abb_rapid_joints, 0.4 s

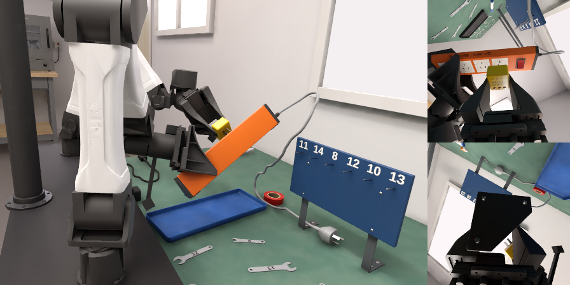R joints 65 3 145 -5 169 28, 320 -132 165, 94 -32 -15, 23 89 -40, 58. L joints 31 14 130 -51 34 -37, 393 -47 245, 5 -100 -3, 83 2 55, 39. Camera 11 -703 424, 47 84 -28, 88 -47 6
T_ROB_R: MoveAbsJ [64.6,3.0,144.5,-5.3,169.0,28.0], vmax, fine, tool0;
T_ROB_R: g_MoveTo 57.9;
T_ROB_L: MoveAbsJ [30.8,14.2,130.2,-50.9,33.6,-36.5], vmax, fine, tool0;
T_ROB_L: g_MoveTo 39.3;

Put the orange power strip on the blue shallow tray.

T_ROB_R: g_MoveTo 47.4;
T_ROB_L: MoveAbsJ [31.8,15.4,129.2,-52.2,34.4,-35.5], vmax, fine, tool0;
T_ROB_L: g_MoveTo 34.3;
